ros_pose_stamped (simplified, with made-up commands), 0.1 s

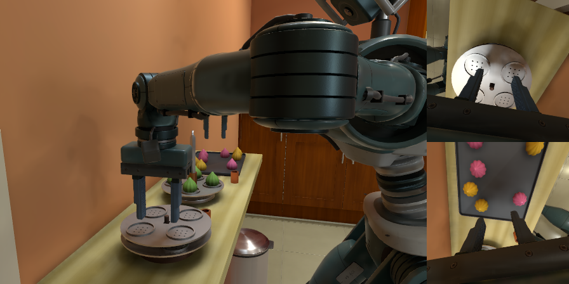R 448 -232 982, 0 1 -100, -90 -43 0, 46. L 414 305 945, 2 -1 -100, 100 9 2, 50. Base. Camera 188 800 1188, 24 -95 -21, -97 -25 1
right_pose: {position: {x: 0.4482, y: -0.2321, z: 0.9821}, orientation: {x: -0.845, y: 0.534, z: 0.003, w: 0.005}}
right_gripper: {position: 0.0456}
left_pose: {position: {x: 0.4139, y: 0.3050, z: 0.9455}, orientation: {x: 0.676, y: 0.737, z: 0.004, w: 0.008}}
left_gripper: {position: 0.0503}
base: {forward: 0.0000, left: 0.0000, turn_left: 0.000}

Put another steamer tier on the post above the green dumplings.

right_pose: {position: {x: 0.4526, y: -0.2421, z: 0.9821}, orientation: {x: -0.846, y: 0.533, z: 0.001, w: 0.000}}
left_pose: {position: {x: 0.4140, y: 0.3051, z: 0.9453}, orientation: {x: 0.676, y: 0.737, z: 0.004, w: 0.008}}
